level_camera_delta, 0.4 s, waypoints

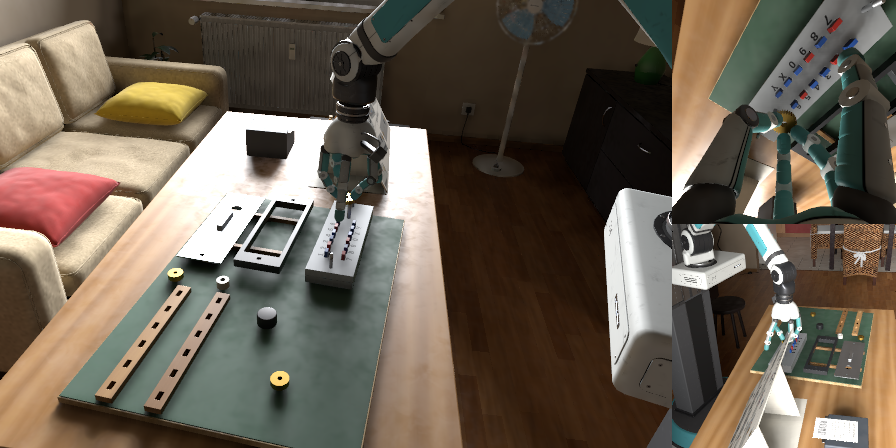R 46 479 894, 0 100 -1, -89 0 45, 17, tips 0 -16 145, 91 -29 145, 10 14 146, -10 13 145, -89 -29 145. Base. Camera 591, 3 53 85, 100 -5 0

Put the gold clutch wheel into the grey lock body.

R508506516500504500485t500517489i500500500m490485489r509488491l500500500
